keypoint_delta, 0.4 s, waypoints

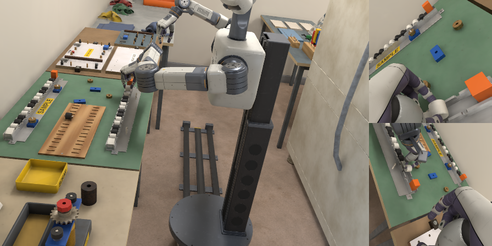R -35 588 1952, 0 100 0, -77 0 -63, 25, tips 15 19 124, 15 75 125, 6 43 74, -10 40 66, -21 39 59. L -192 759 1708, -4 100 0, 100 4 6, 11, tips 14 -27 124, 16 -61 126, 7 -45 63, -10 -43 56, -22 -42 51. Base. Camera 813, 6 48 88, 99 -12 0

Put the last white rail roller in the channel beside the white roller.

R500500499496500499504500504t500501501m500500500r500500500l500500500 L500503499488500500510500501t501485496i502517494r500501500l501501502 B500501500
